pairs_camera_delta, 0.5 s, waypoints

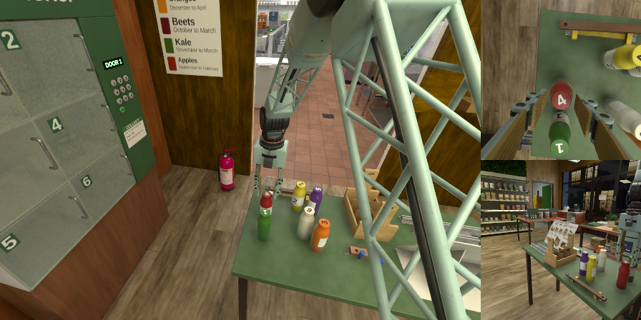R 114 134 918, 0 82 58, 96 16 -23, 57. Base. Camera 814, 0 -82 -57

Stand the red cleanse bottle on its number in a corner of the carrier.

position x=+0 y=+7 z=+4 rotation rx=-0.2 ry=+0.1 rz=+0.3 | base forward=+0 left=+0 turn_left=+0.0
